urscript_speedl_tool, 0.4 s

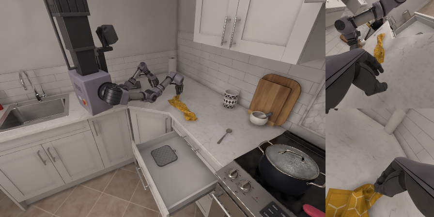R 128 704 1390, 0 100 0, 12 0 99, 0, tips 14 40 125, 20 47 125, 5 49 127, -11 47 122, -28 48 109. L -111 660 1469, 20 98 -5, -68 18 72, 27, tips 15 -26 125, 22 -67 125, 5 -68 125, -13 -68 122, -33 -69 109. Base. Camera 1052, -1 53 85, 100 3 0

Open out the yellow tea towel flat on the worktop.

speedl(in_tool([-0.024, -0.011, -0.015, -0.22, -0.02, 0.21]), a=5) # right
rq_move(255) # right
set_thumb([0.000, 0.000, 0.000]) # right
set_index([0.000, 0.000, 0.000]) # right
set_middle([0.000, 0.000, 0.000]) # right
set_ring([0.000, 0.000, 0.000]) # right
set_little([0.000, 0.000, 0.000]) # right
speedl(in_tool([0.000, 0.000, 0.000, 0.00, 0.00, 0.00]), a=5) # left
rq_move(183) # left
set_thumb([0.000, 0.000, 0.000]) # left
set_index([0.000, 0.000, 0.000]) # left
set_middle([0.000, 0.000, 0.000]) # left
set_ring([0.000, 0.000, 0.000]) # left
set_little([0.000, 0.000, 0.000]) # left
set_base([0.000, 0.000, 0.000])
